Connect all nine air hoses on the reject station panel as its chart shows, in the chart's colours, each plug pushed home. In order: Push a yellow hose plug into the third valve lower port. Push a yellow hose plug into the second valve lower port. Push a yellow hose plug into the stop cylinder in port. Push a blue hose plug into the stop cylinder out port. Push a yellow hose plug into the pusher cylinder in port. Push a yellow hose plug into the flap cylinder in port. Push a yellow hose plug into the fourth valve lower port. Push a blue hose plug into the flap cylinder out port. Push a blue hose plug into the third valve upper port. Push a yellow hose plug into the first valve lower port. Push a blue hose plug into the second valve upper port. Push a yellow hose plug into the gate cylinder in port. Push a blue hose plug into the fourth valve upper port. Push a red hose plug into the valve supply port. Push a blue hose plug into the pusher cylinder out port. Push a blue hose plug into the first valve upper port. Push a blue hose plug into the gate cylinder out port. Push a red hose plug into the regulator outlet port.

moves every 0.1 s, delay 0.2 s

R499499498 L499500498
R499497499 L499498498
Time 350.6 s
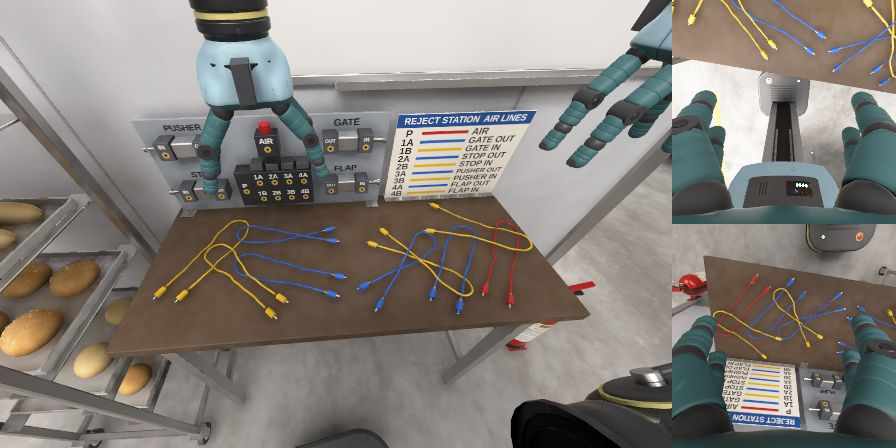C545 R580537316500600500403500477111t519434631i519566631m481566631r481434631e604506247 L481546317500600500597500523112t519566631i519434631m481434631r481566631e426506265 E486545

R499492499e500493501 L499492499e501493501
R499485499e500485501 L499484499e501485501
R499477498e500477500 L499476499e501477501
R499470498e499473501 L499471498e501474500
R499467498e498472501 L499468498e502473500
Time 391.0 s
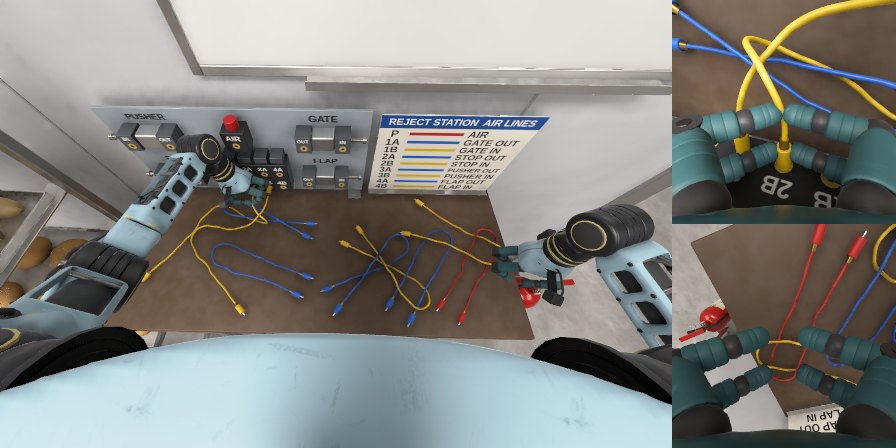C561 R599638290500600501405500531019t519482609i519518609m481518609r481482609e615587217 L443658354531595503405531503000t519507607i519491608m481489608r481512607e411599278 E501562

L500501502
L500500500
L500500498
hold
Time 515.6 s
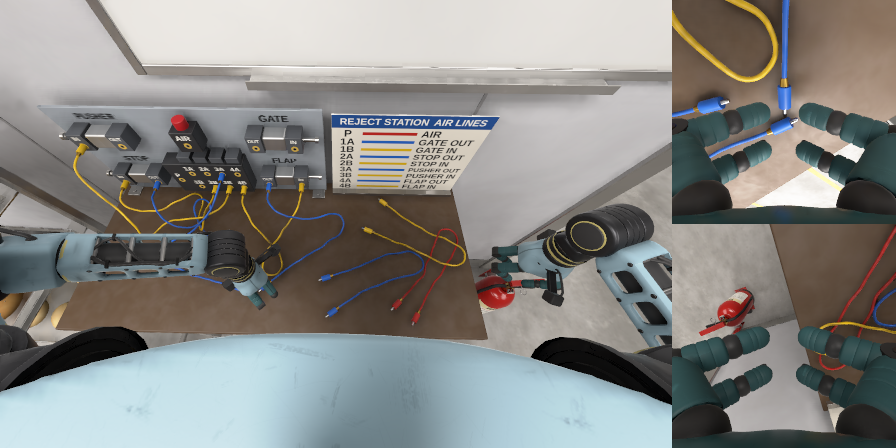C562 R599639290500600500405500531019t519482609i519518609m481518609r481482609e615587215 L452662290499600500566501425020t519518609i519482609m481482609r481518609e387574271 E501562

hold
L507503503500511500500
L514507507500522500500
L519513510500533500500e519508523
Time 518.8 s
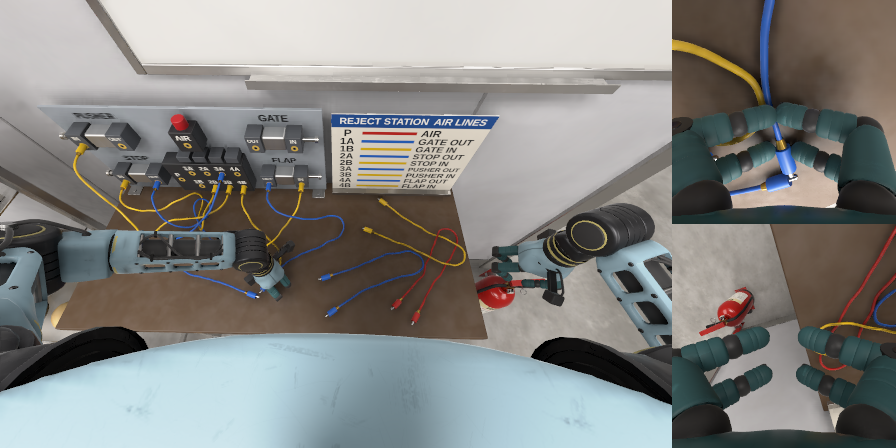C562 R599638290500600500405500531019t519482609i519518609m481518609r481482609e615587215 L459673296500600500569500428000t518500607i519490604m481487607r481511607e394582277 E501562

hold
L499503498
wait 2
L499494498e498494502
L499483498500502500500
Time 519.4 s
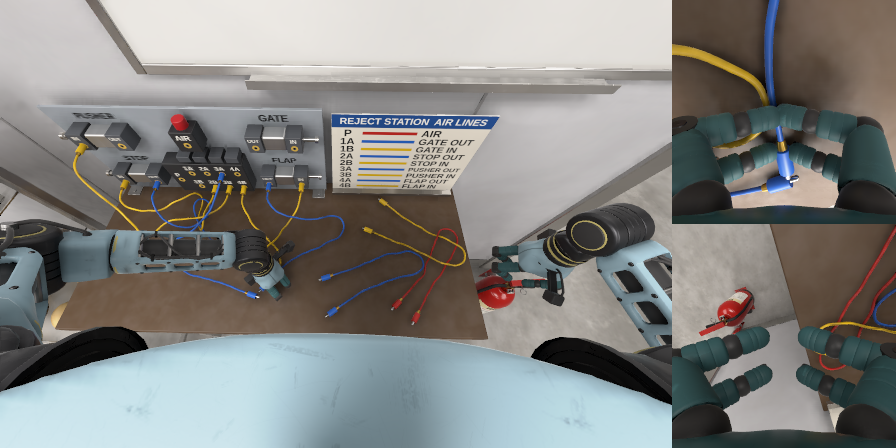C562 R599638290500600500405500531019t519482609i519518609m481518609r481482609e615587215 L459673296500600500569500428000t518500607i519491603m481488607r481511607e395582277 E501562

L497469501499511499500i500513492m500518486
L495461504498522498500t500491491r500483486
L491460510496533497500i500513491
L492473509497527498500t500490491
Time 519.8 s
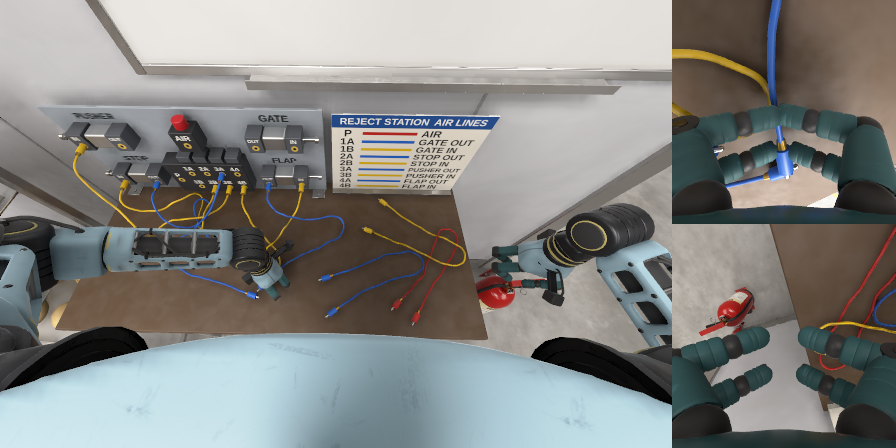C562 R599638290500600500405500531019t519482609i519518609m481518609r481482609e615587215 L458665296501600499561499421000t519501607i519491604m481488608r481511607e392577277 E501562

L495486505498516499500
hold
hold
L500500499
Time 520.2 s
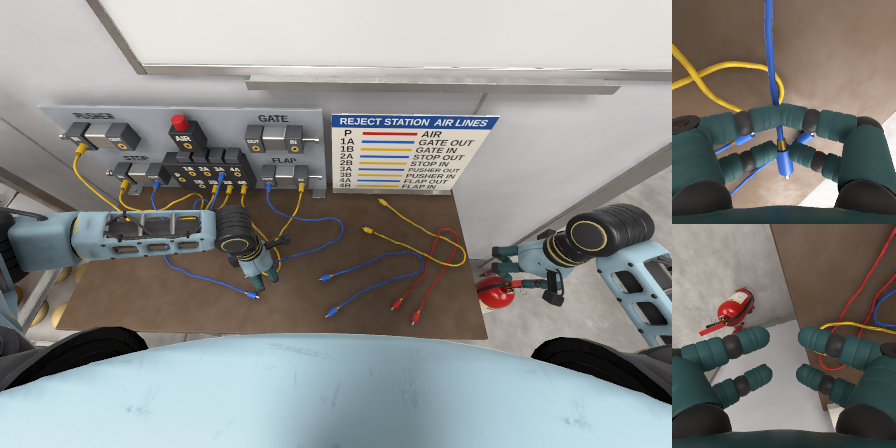C562 R599638290500600500405500531019t519482609i519518609m481518609r481482609e615587215 L456658299502600496541496409000t519501607i519491604m481488608r481511607e390572277 E501562

L498498501
L494493506
L489488512500503500500
L484483518499513499500
L481480521497524499500
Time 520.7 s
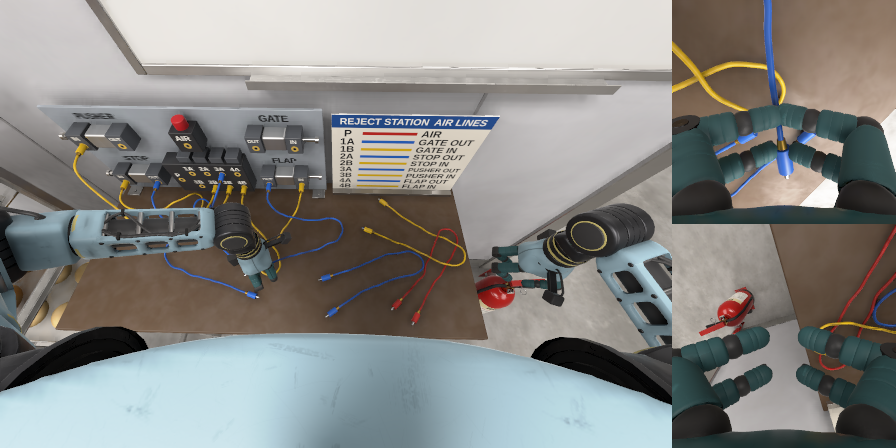C562 R599638290500600500405500531019t519482609i519518609m481518609r481482609e615587215 L455657300502600496540495409000t519500607i519491604m481488608r481511607e389571276 E501562

L481479522495535499500
L482480521494541500500
L483482520494544500500
L484483518494545501500
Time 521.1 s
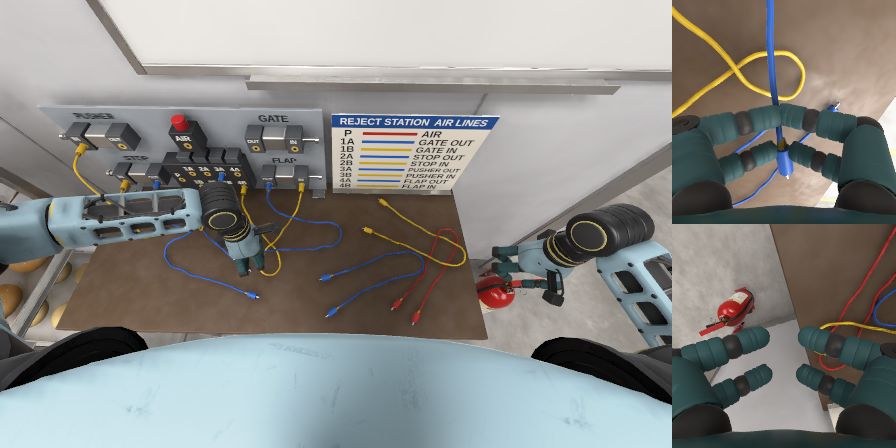C562 R599638290500600500405500531019t519482609i519518609m481518609r481482609e615587215 L449650308501600491505491401000t519500607i519491605m481488608r481511607e387567277 E501562

L484484517494546502500t500491491i500512491e507490513
L485484517494546503500t500494494i500508495m500515490r500486491
L485486518494546504500t500497496i500503498m500511493r500490494
L486487519495546505500t500501499i500498501m500506497r500495498
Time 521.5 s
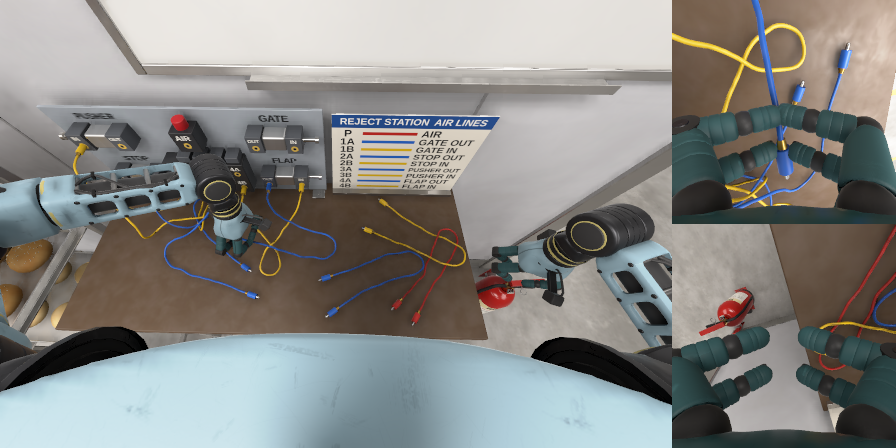C562 R599638290500600500405500531019t519482609i519518609m481518609r481482609e615587215 L443644314492599485453483413000t519501607i519491605m481487608r481511608e389563280 E501562

L486489520496546506500t500503501i500495503m500503499r500498500
L486490521497546506500m500503498r500498499
L486492524497546506500e509491512
L487495527498546507500t500497498i500503498m500508494r500492495
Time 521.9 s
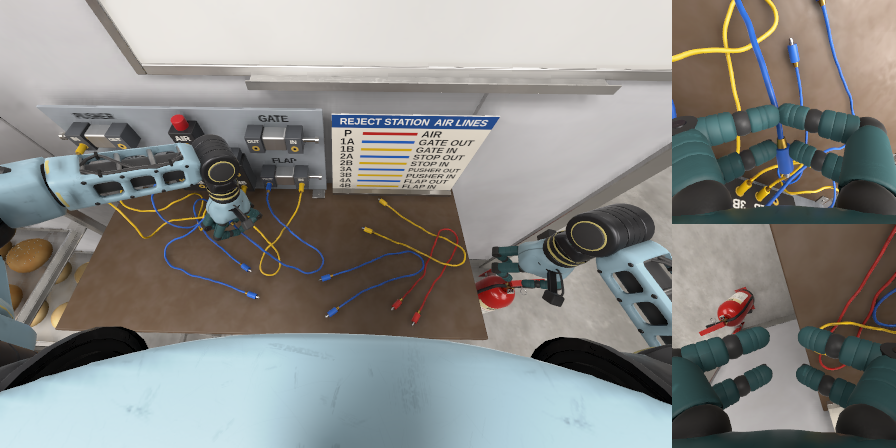C562 R599638290500600500405500531019t519482609i519518609m481518609r481482609e615587214 L438640322479597488416476451000t519504608i519488607m481486610r481512610e392561284 E501562

L487499532499545507500t500492493i500511491m500515488r500485488
L488504535500540506500t500489490i500517486m500520482r500481483
L490509537501529504500t500492492i500513489m500519483r500482484
L492513537501518503500t500496496i500508495m500515488r500486489
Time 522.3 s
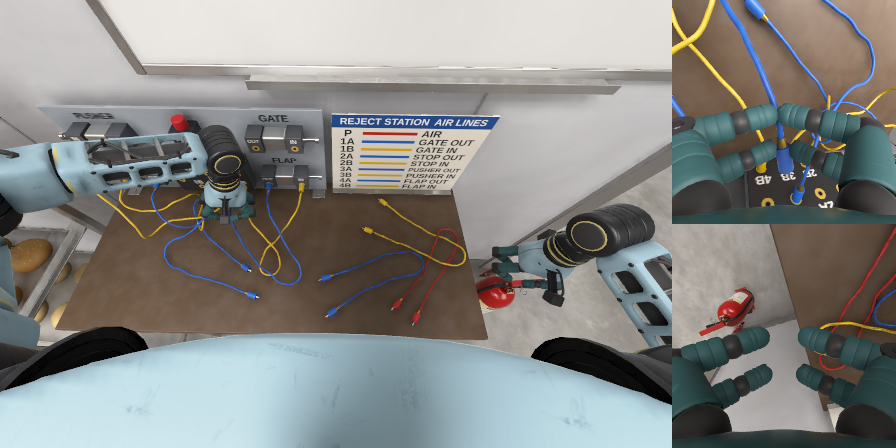C562 R599638290500600500405500531019t519482609i519518609m481518609r481482609e615587215 L433639333468595500405468501000t519501606i519490604m481487609r481511608e395559288 E501562

L495513532t500499498i500503498m500511492r500490493
L497511524t500502501i500498501m500506496r500495497
L498507513t500504503i500494503m500502499r500498499
L499503505t500503502m500503498
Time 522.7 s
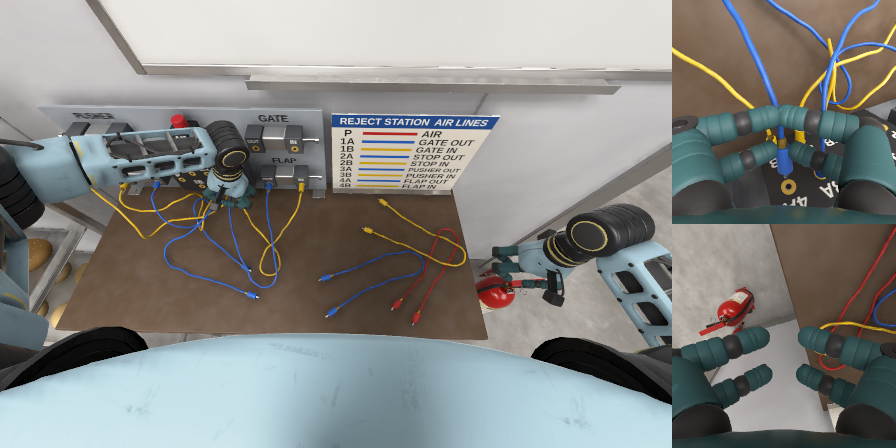C562 R599638289500600500405500531019t519482609i519518609m481518609r481482609e615587214 L431643344466594505407466516000t519502606i519490605m481487609r481511609e400561292 E501562

Lt500501501i500497501r500497498
Lt500495496i500507495m500512492r500489492
Lt500490491i500515488m500518484r500483485
L500500500t500489490i500516487m500520482r500481483
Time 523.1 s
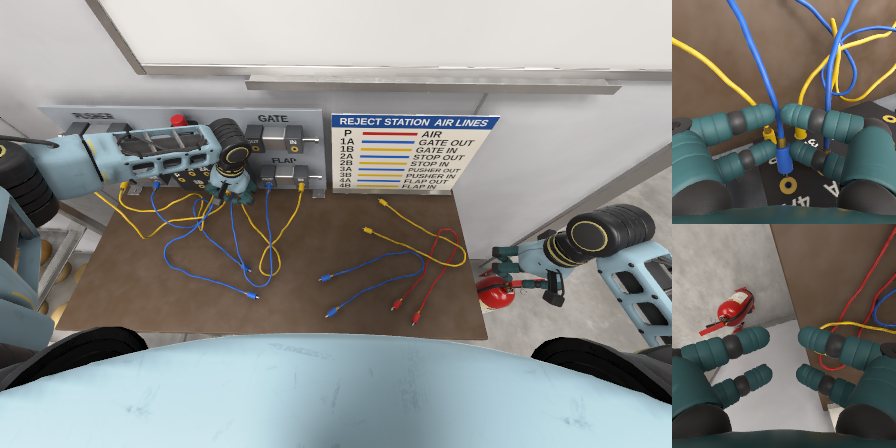C562 R599638289500600500405500531019t519482609i519518609m481518609r481482609e615587214 L431644346466594506407466516001t519503607i519487606m481487610r481512609e401562292 E501562

L500500504t500494495i500510493m500517486r500484487
L500500508500499500500t500497499i500504498m500513491r500488492
L500500509t500501501i500500501m500508495r500493496
L500500508t500504503i500495503m500503498r500497499
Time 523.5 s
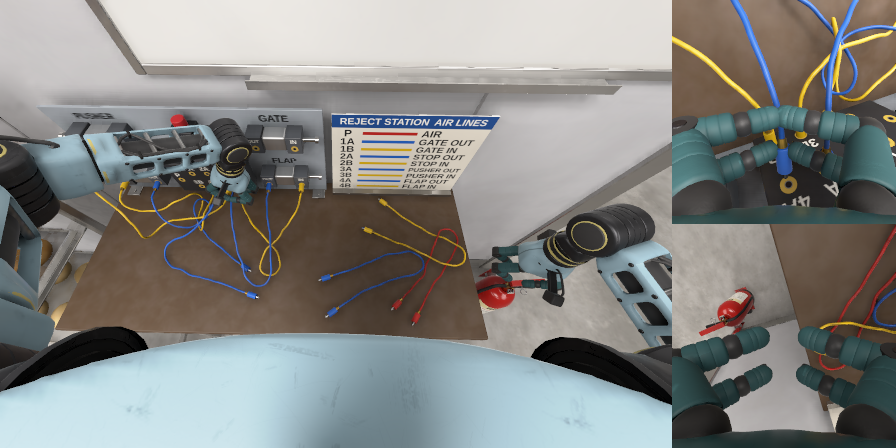C562 R599638290500600500405500531019t519482609i519518609m481518609r481482609e615587214 L431644347466594505407466515000t519501605i519491604m481488609r481511608e402562293 E501562

L500500507t500504502i500494503m500503498r500498499
L500499506m500503498
L501496504t500497498i500503498m500508494r500493494
L502493503t500492493i500512491m500515488r500486488
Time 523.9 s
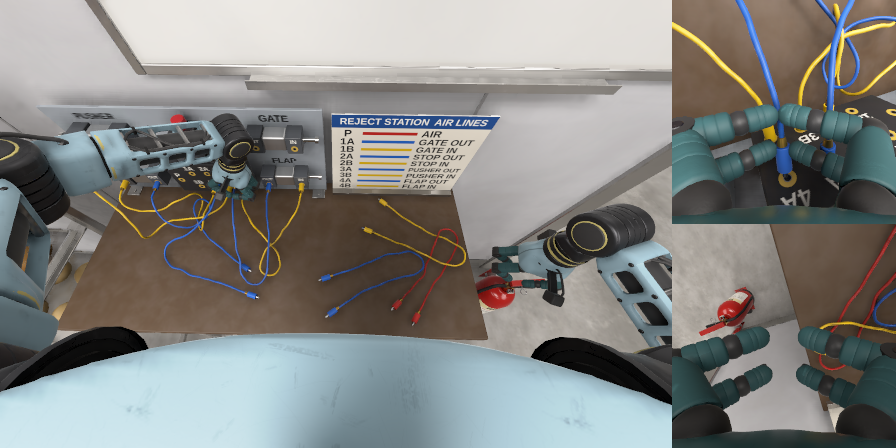C562 R599638290500600500405500531019t519482609i519518609m481518609r481482609e615587214 L431645350466594505407466515003t519505608i519485607m481486610r481512610e403562294 E501562

L502492502t500488490i500517486m500520482r500481482
L502493502t500492493i500513490m500518484r500482484
L502494502t500496497i500507496m500514489r500486489
L502495502t500499500i500502499m500509493r500491493
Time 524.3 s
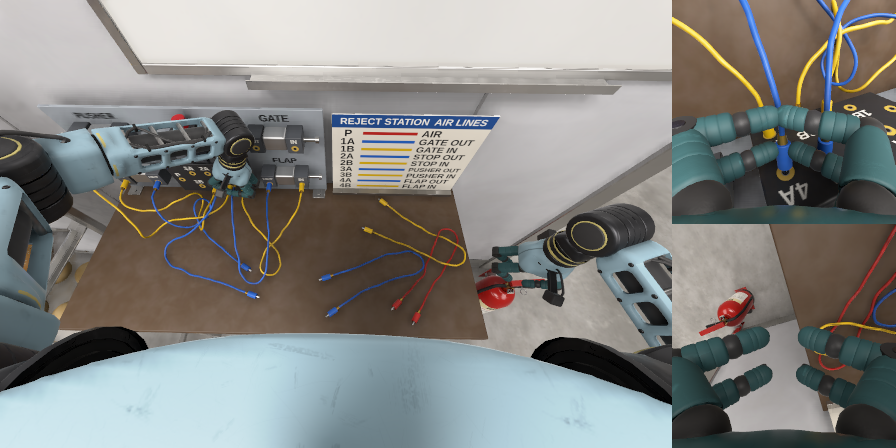C562 R599638290500600500405500531019t519482609i519518609m481518609r481482609e615587215 L431643351466594505407466515000t519500605i519491603m481489608r481511608e404562295 E501562

L501497503t500502502i500498502m500504497r500496497
L501499505t500504503i500494504m500501500r500499500
L501501506t500504502i500495503r500499499
L500502505t500504501i500497501
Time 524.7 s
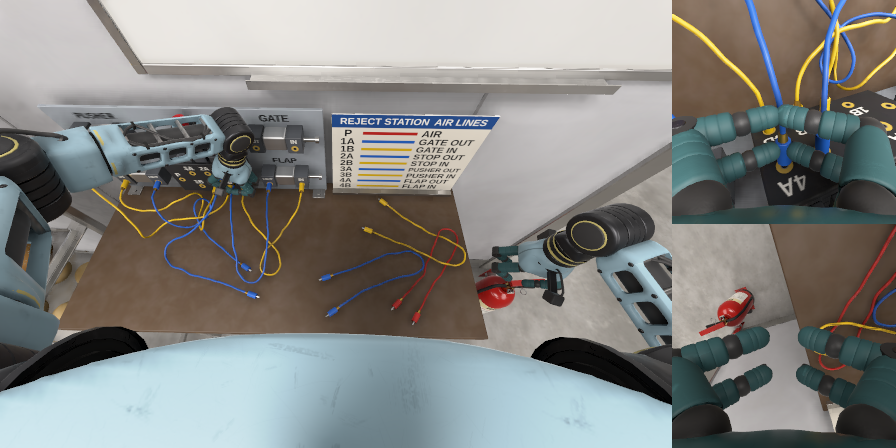C562 R599638290500600500405500531019t519482609i519518609m481518609r481482609e615587215 L431642352466594505407466515000t519502607i519489605m481490607r481510608e404562295 E501562

L500502505t500497496i500507495m500507495r500493495
L499501504t500491492i500515488m500513489r500487489
L500501503t500489491i500516487m500514487r500486487
Lt500493495i500511492m500510491r500489491
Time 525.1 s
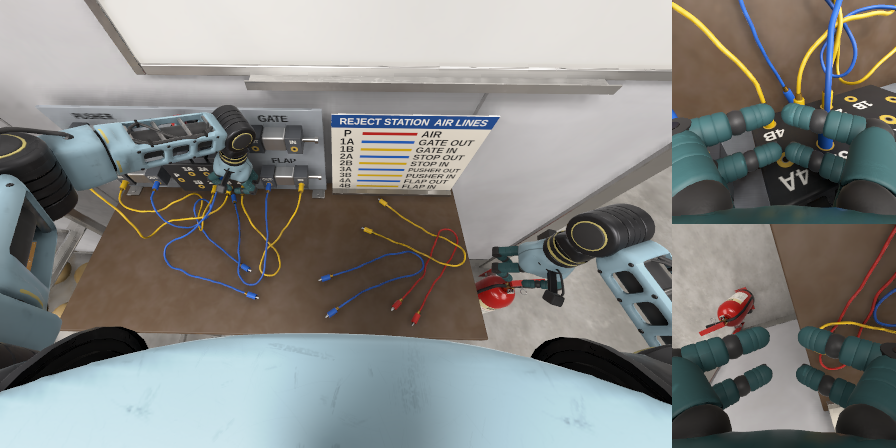C562 R599638289500600500405500531019t519482609i519518609m481518609r481482609e615587214 L432642354466594505407466514000t519502605i519491604m481494605r481506605e406562296 E501562

Lt500497498i500505497m500505495r500494495
Lt500501500i500501500m500501499r500499499
Lt500503502i500496503m500496502r500503502
L500498500t500504502i500495503m500495502r500505502
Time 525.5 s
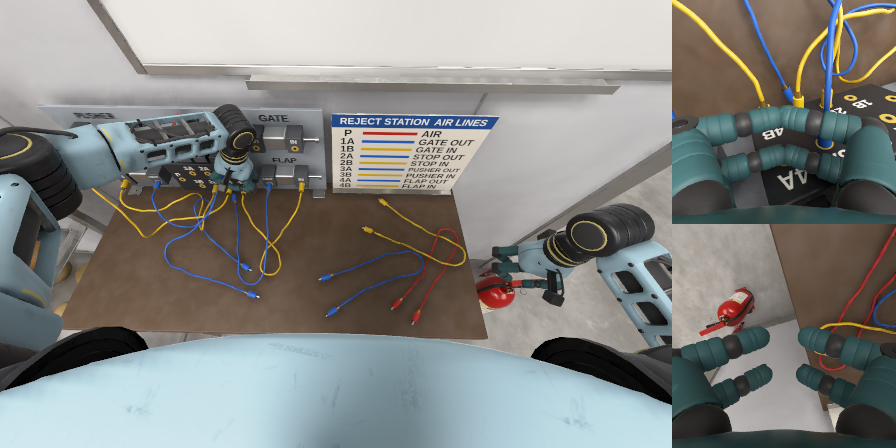C562 R599638290500600500405500531019t519482609i519518609m481518609r481482609e615587215 L432643355466594506407465514000t519502605i519491604m481494604r481505604e406562296 E501562

L503489496t500508503i500493503m500493503r500507503e498492500
L506479489t500513503i500492503m500491503r500510503e493488497
L508469475t500514502i500492503m500491503r500510503e485484492
L507466460499497497500i500495502e474482483
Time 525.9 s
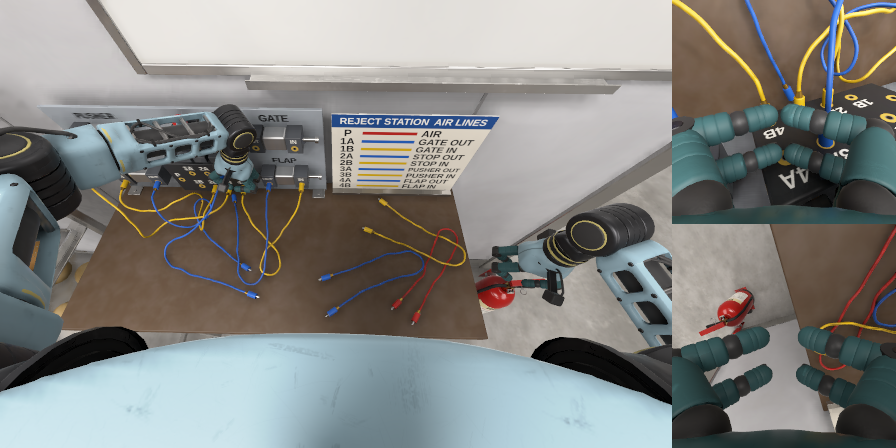C562 R599638290500600500405500531019t519482609i519518609m481518609r481482609e615587215 L432641354466594506407465514006t519508608i519486606m481489607r481510607e405561295 E501562

L502470445499489489500t500504500i500498501
L494483441498480480500
L483503457499475474500t500499500
L478518477500475474500i500501500
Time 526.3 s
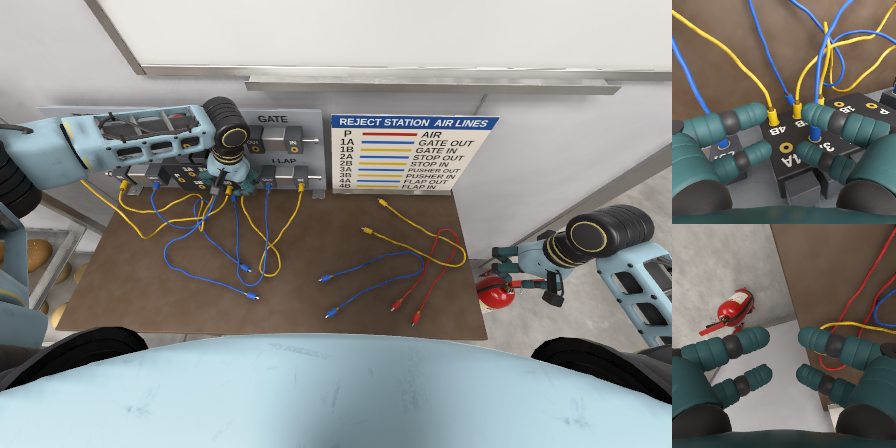C562 R599638289500600500405500531019t519482609i519518609m481518609r481482609e615587214 L434630337476597503403475505023t519520609i519480609m481481609r481519609e393556286 E501562

L482525487500482481500
L489522489500490490500
L496513491500496496500t500499500i500501500m500501500r500499500
hold
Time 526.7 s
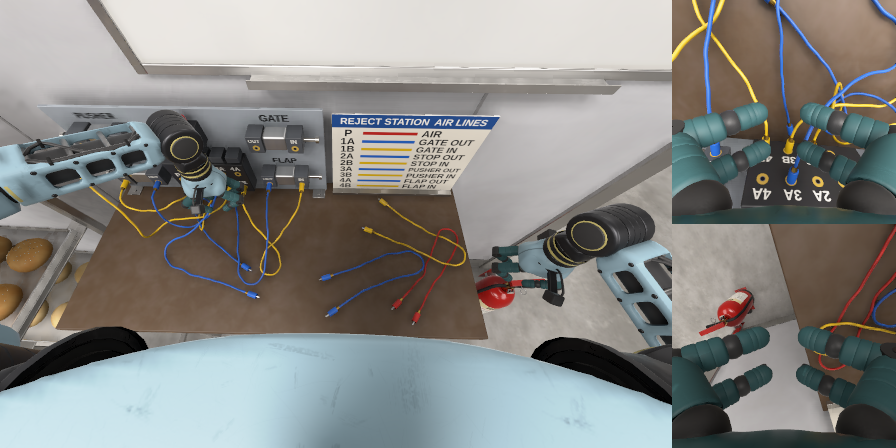C562 R600638290500600500405500531019t519482609i519518609m481518609r481482609e616587215 L430636331498600500401499483022t519519609i519481609m481481609r481519609e384558274 E501562

L501501497
hold
L500500499
L499503499
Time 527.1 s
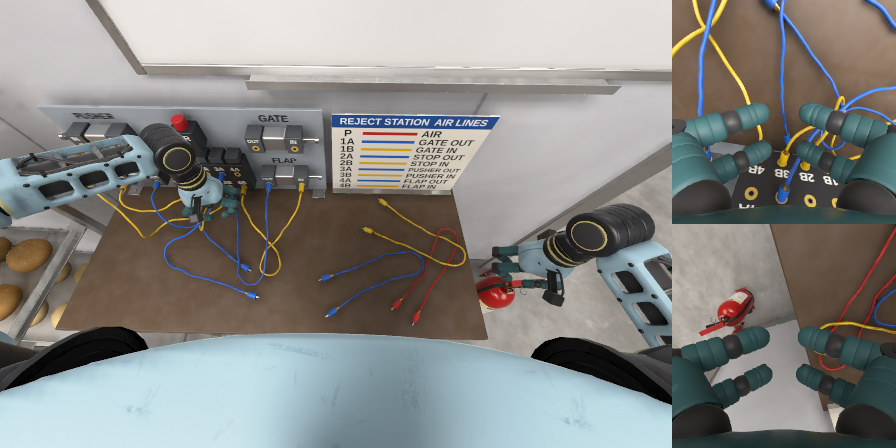C562 R599638290500600500405500531019t519482609i519518609m481518609r481482609e615587215 L429638329500600500402500481020t519518609i519482609m481482609r481518609e383558273 E501562

L500512499
L501522498
L501531498
L501536497
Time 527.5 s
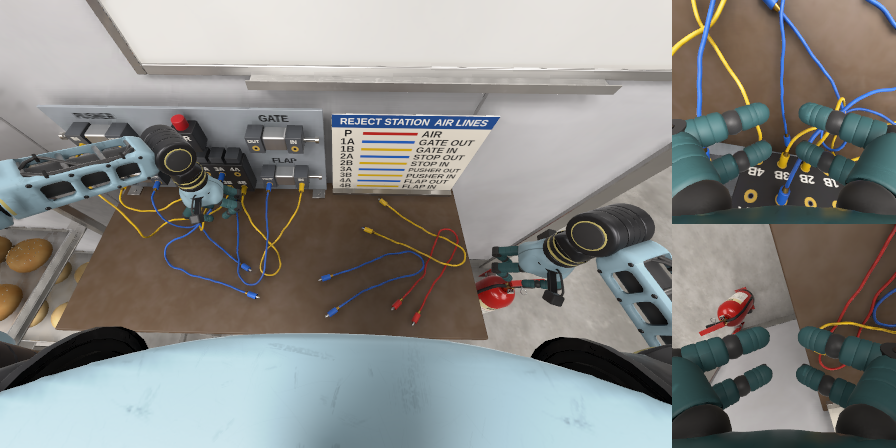C562 R599638290500600500405500531019t519482609i519518609m481518609r481482609e615587215 L429641329500600500402500481020t519518609i519482609m481482609r481518609e384559274 E501562

L502539497
L502539497e510512511
L502539497
L501539497
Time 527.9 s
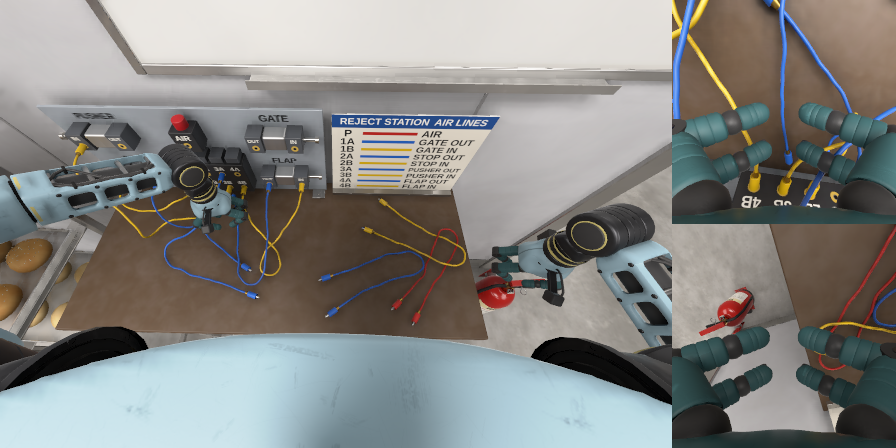C562 R599638290500600500405500531019t519482609i519518609m481518609r481482609e615587215 L430653329500600500402500481020t519518609i519482609m481482609r481518609e387564277 E501562

L501539497
L501537497500500500500
L501533498
L500525499t500495500i500504501m500505500r500495500
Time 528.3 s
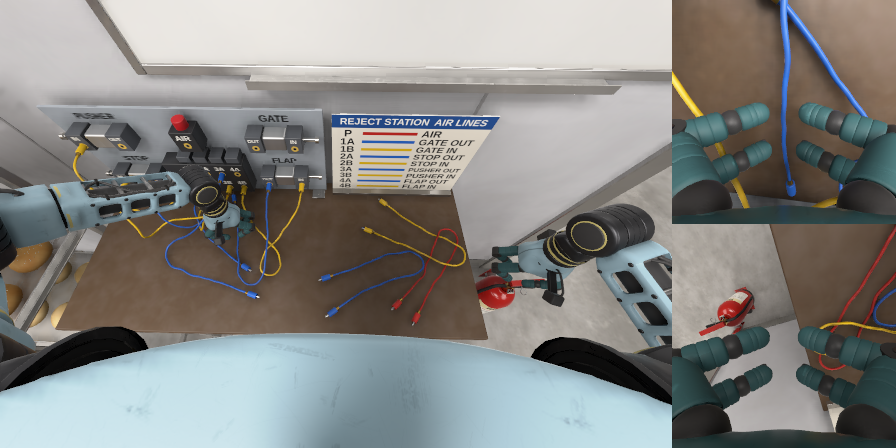C562 R599638290500600500405500531019t519482609i519518609m481518609r481482609e615587215 L430667328500600500402500481020t519518609i519482609m481482609r481518609e391570280 E501562

L499515499
L499510498t500496501i500504501
Lt500496501i500504501m500504501r500496501
Lt500497502i500503502m500503502r500497502
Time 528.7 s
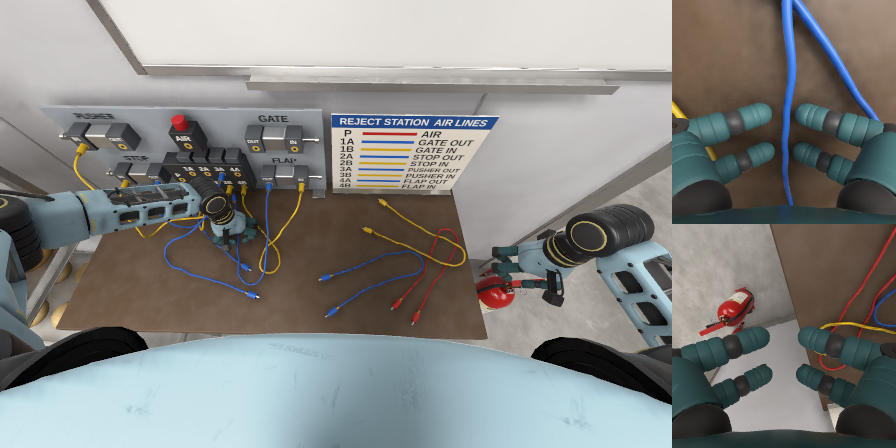C562 R599639290500600500405500531019t519482609i519518609m481518609r481482609e615587216 L430674329500600500402500481012t519513608i519485608m481486608r481514608e392572282 E501562

Lt500497502i500503502m500503502r500497502
Lt500497502i500503502m500503502r500497502
Lt500497502i500503502m500503502r500497502
Lt500497502i500503502m500501502r500497502
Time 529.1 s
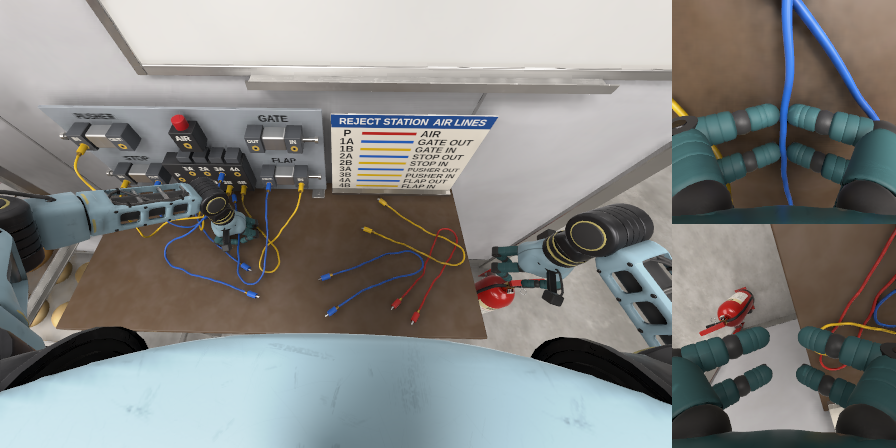C562 R599639290500600500405500531019t519482609i519518609m481518609r481482609e615587216 L430674329500600500402500481002t519508607i519490607m481491607r481509607e392572282 E501562

Lt500501501i500500501m500500501r500500501
L499508496m500501500
L500506489500499500500t500500501i500501500
L502502478499496500500t500500501r500499501
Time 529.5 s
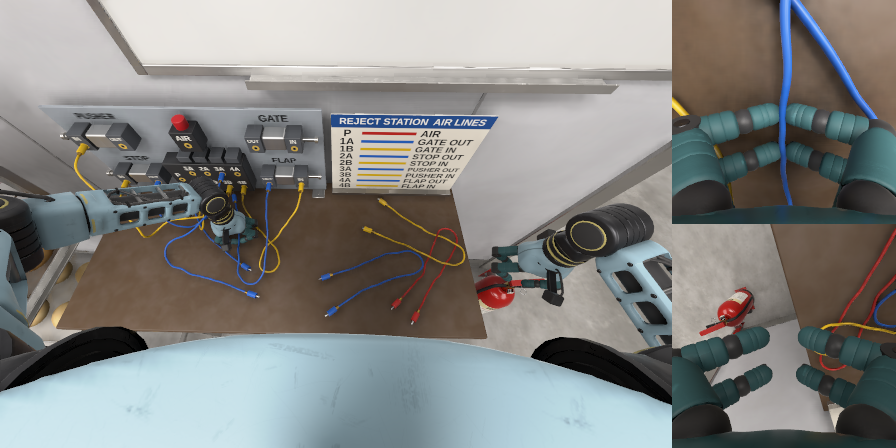C562 R599639290500600500405500531019t519482609i519518609m481518609r481482609e615587216 L430674329500600500402500481001t519507608i519490607m481491608r481509608e392572282 E501562

L504496466499488500500
L506490459500479501500
L509482459500471500500
L511475462500465500500
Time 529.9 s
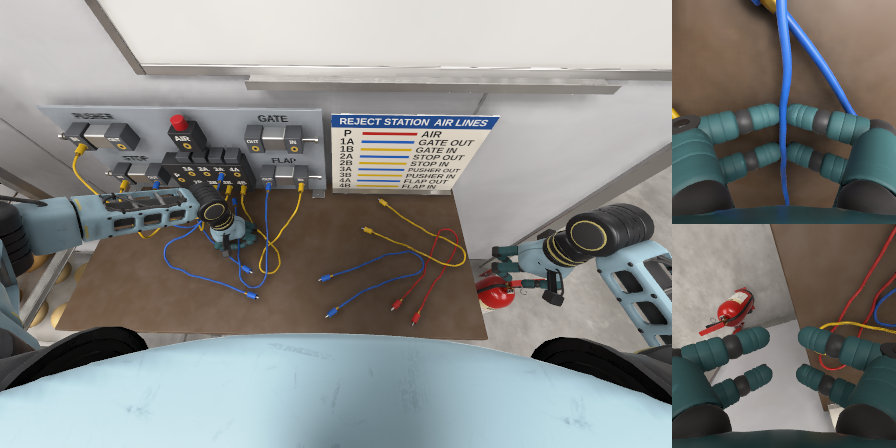C562 R599638290500600500405500531019t519482609i519518609m481518609r481482609e615587214 L432672319500600500405500470002t519508608i519490608m481490608r481509608e389571276 E501562

L514469469499460500500e487488484
L515465475499456500500e490488488
L517463482499454500500
L517462485500453500500
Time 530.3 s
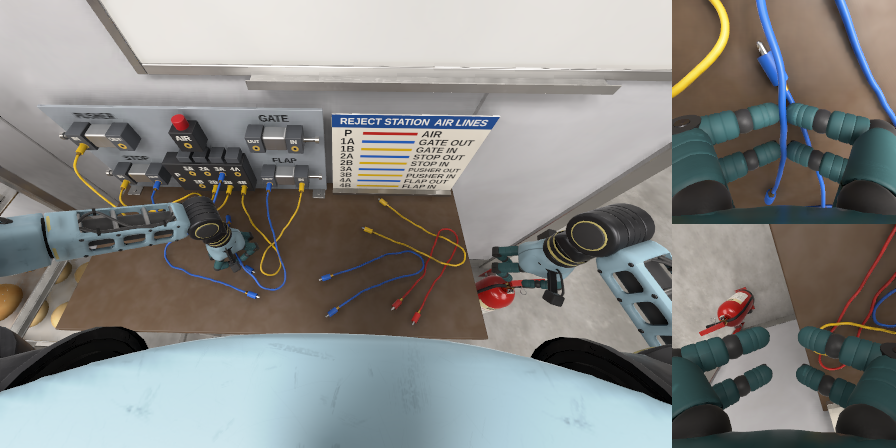C562 R599638290500600500405500531019t519482609i519518609m481518609r481482609e615587215 L436664309500600500423500436002t519508608i519490608m481490608r481509609e384567270 E501562

L518462486500453500500
L521465487500453500500
L527470489499453500500
L533478492499453500500
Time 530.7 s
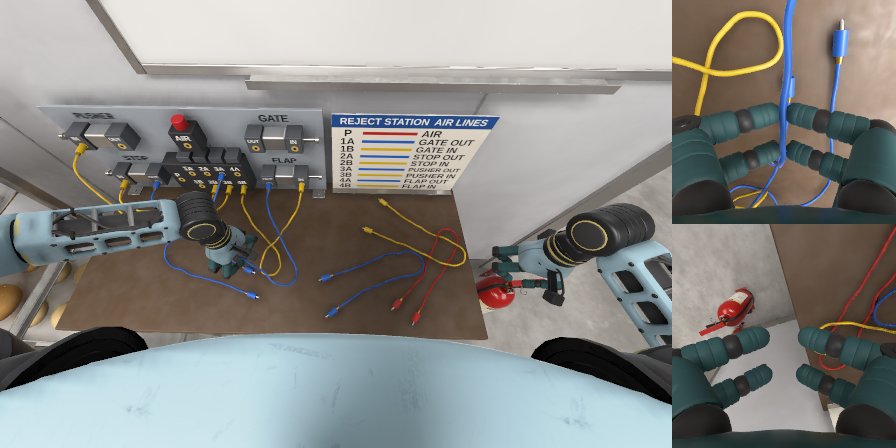C562 R599638290500600500405500531019t519482609i519518609m481518609r481482609e615587215 L443650303500600501476500403002t519508608i519490608m481490609r481509609e382565268 E501562

L539488495499453500500e518511526
L543496498500454500500e523515530
L545502500500457500500e528518532
L546505500500461500500
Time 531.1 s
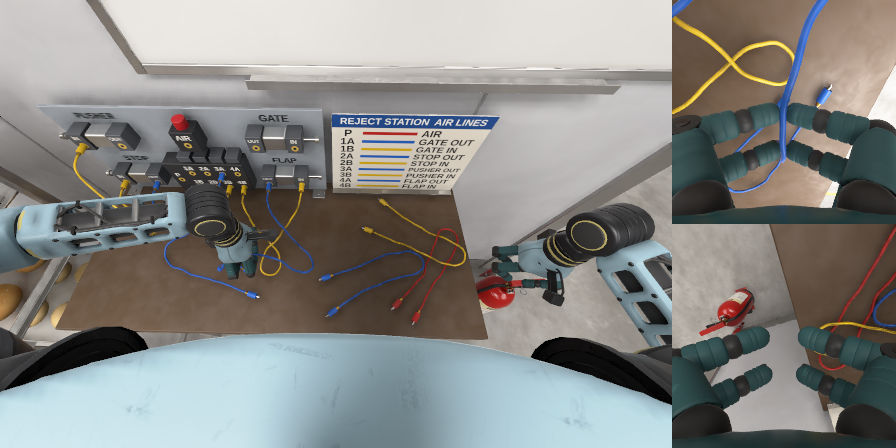C562 R599638290500600500405500531019t519482609i519518609m481518609r481482609e615587215 L453645302500600499524500403002t519508609i519490608m481490609r481509609e387568275 E501562

L546507500501466500500
L544510502501473500500
L541514505501484499500
L538520508
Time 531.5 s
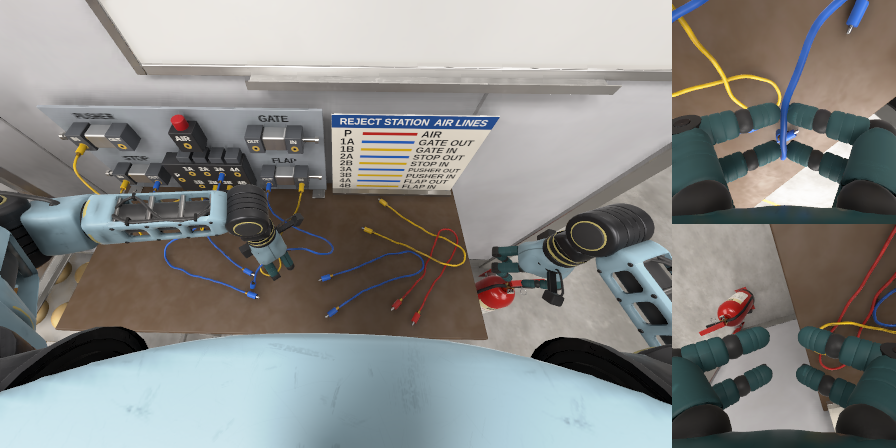C562 R599638290500600500405500531019t519482609i519518609m481518609r481482609e615587215 L471647302499600500567500426002t519508609i519490608m481490609r481509609e399576285 E501562

L532526512
L527531515
L523534517
L520534517501500500500e528513507
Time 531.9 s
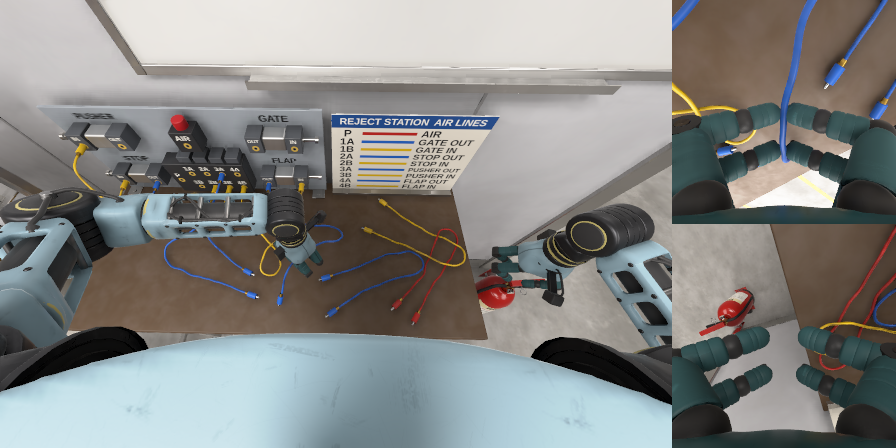C562 R599638290500600500405500531019t519482609i519518609m481518609r481482609e615587215 L483655306500600499572500431002t519508609i519490608m481490609r481509609e411583290 E501562

L516530515e525511505
L512523511e519508503
L506513506e510505501
Le503501500
